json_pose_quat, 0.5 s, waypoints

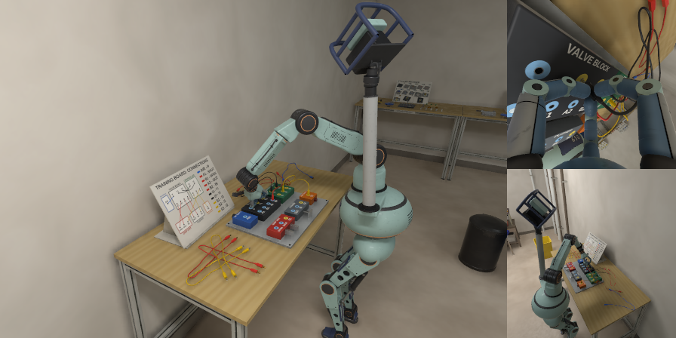R 438 266 891, 18 -63 -75, 11 -75 65, 9, tips 0 -10 130, 11 6 131, -13 6 132. Base. Camera -302 1486 1661, 49 -78 -39, -85 -53 0
{"arm": {"position": [0.438, 0.266, 0.891], "rotation": [0.344, 0.933, 0.082, 0.066], "gripper": 0.009, "thumb": [0.000, -0.010, 0.130], "index": [0.011, 0.006, 0.131], "middle": [-0.013, 0.006, 0.132]}, "base": [0.000, 0.000, 0.000]}

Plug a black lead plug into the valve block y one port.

{"arm": {"position": [0.437, 0.267, 0.883], "rotation": [0.305, 0.947, 0.083, 0.058], "gripper": 0.000, "thumb": [0.000, -0.003, 0.127], "index": [-0.010, -0.001, 0.112], "middle": [0.009, -0.002, 0.113]}}
